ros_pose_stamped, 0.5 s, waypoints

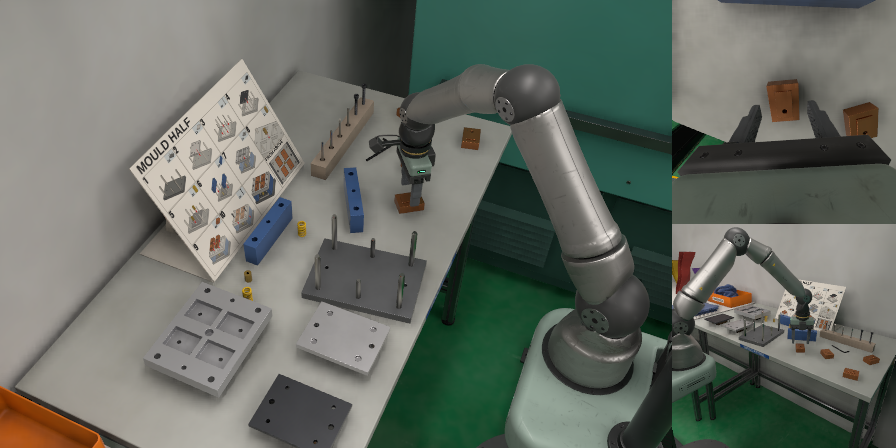R 495 -272 909, 0 0 -100, 60 -80 0, 62. Base. Camera 156 850 1991, 30 -63 -72, -91 -42 0
pose: {position: {x: 0.4949, y: -0.2724, z: 0.9094}, orientation: {x: 0.949, y: 0.316, z: 0.001, w: 0.001}}
gripper: {position: 0.0618}
base: {forward: 0.0000, left: 0.0000, turn_left: 0.000}

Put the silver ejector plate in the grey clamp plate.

pose: {position: {x: 0.4952, y: -0.2722, z: 0.8795}, orientation: {x: 0.948, y: 0.317, z: 0.000, w: 0.002}}
